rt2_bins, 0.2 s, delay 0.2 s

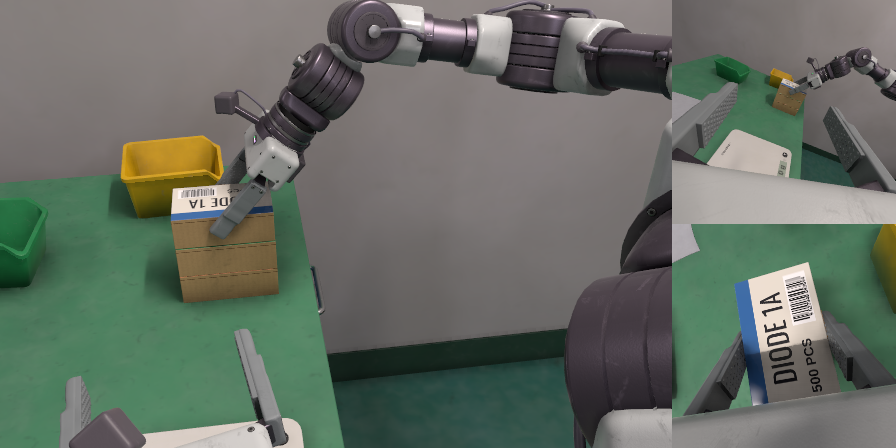R 680 -51 118, 45 45 -77, 71 -71 0, 78. L 369 300 289, 80 -60 -7, -59 -80 11, 104. Camera 57 519 659, 50 -66 -56, -80 -60 -1

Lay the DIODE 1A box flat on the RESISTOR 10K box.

0 128 128 128 128 128 128 0 128 128 128 128 128 128 0
